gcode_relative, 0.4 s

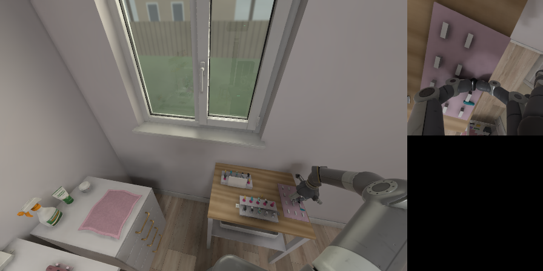R 646 -239 12, 1 -1 -100, 44 -90 1, 7, tips 0 -18 158, 30 125 157, 0 12 160, -30 121 160. Base. Camera 20 187 890, 74 28 -62, 35 -94 0

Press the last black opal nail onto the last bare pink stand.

G91 G1 X0.3 Y0.0 Z4.1 A0.0 B0.0 C0.0 S0.0
M100 (thumb) 0.0 2.0 -0.9
M100 (index) 0.0 -5.1 4.1
M100 (middle) 0.0 -1.8 -0.3
M100 (ring) 0.0 -3.5 2.9
